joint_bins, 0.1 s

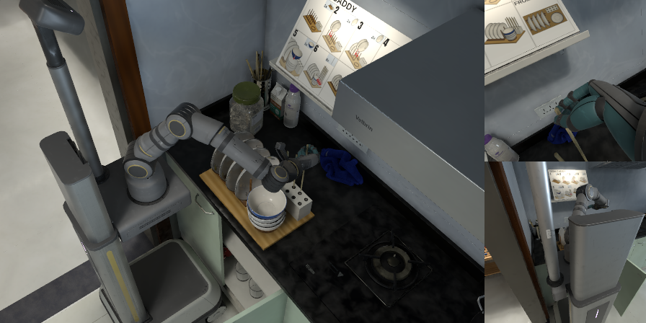R joints 41 32 -23 84 90 72 -31, 497 -316 1144, 58 72 -38, 77 -64 -3, 2, tips 12 32 104, 20 45 105, 5 47 105. Torso joints 572. Base. Camera -284 -1025 2323, 38 51 -77, 81 -59 0

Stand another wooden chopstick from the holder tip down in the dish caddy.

128 128 128 129 129 128 126 0 128 128 128 128 128 128 128 128 128 128 128 128 128
